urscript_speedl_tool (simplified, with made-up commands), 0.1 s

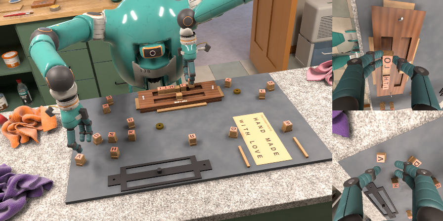R -319 660 751, 1 100 1, 18 -1 98, 31, tips 0 -25 146, 12 23 147, -12 23 147. L 38 670 1096, 1 99 -13, 13 -13 -98, 18, tips 0 18 145, 12 -17 146, -12 -17 146. Base. Camera 1605, -5 60 80, 100 9 0

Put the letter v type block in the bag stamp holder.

right: speedl(in_tool([0.027, -0.037, 0.051, 0.00, 0.00, 0.00]), a=5)
right: rq_move(193)
right: set_thumb([0.000, 0.000, 0.000])
right: set_index([0.000, 0.000, 0.000])
right: set_middle([0.000, 0.000, 0.000])
left: speedl(in_tool([0.000, 0.000, 0.000, 0.00, 0.00, 0.00]), a=5)
left: rq_move(249)
left: set_thumb([0.000, 0.000, 0.000])
left: set_index([0.000, 0.000, 0.000])
left: set_middle([0.000, 0.000, 0.000])
set_base([0.000, 0.000, 0.00])
